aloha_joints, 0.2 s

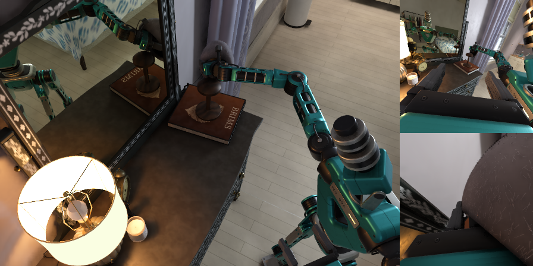R joints 63 102 -65 76 35 -58 -100, 308 -852 264, 18 -89 -42, -98 -14 -11, 15. L joints 54 38 -7 125 -66 68 -6, 336 85 442, 7 -99 -7, -100 -7 2, 94. Torso joints 241. Camera 691 308 1326, -18 -57 -80, -96 30 1
[0.946, 0.657, -0.118, 2.183, -1.145, 1.187, -0.109, 1.00, 1.106, 1.783, -1.128, 1.333, 0.618, -1.017, -1.750, 0.16, 0.241]

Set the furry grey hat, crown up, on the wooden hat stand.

[0.946, 0.657, -0.117, 2.184, -1.145, 1.188, -0.110, 1.00, 1.107, 1.780, -1.120, 1.328, 0.625, -1.025, -1.768, 0.13, 0.241]
